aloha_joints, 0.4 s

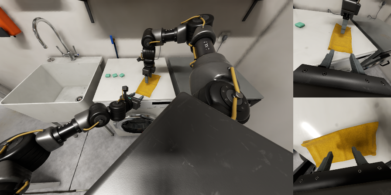R joints 106 62 -118 98 -75 5 107, 480 -486 53, 1 -1 -100, 32 -95 2, 60. L joints 69 -10 -98 94 -16 -38 -96, 409 -305 69, 28 -84 -47, -95 -31 0, 50. Torso joints 717. Camera 101 -53 555, 42 -45 -79, -73 -68 0
[1.201, -0.168, -1.718, 1.633, -0.284, -0.656, -1.675, 0.45, 1.853, 1.074, -2.066, 1.717, -1.310, 0.081, 1.865, 0.55, 0.717]

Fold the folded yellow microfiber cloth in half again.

[1.207, -0.162, -1.712, 1.651, -0.304, -0.666, -1.660, 0.45, 1.844, 1.074, -2.067, 1.710, -1.302, 0.084, 1.858, 0.55, 0.717]
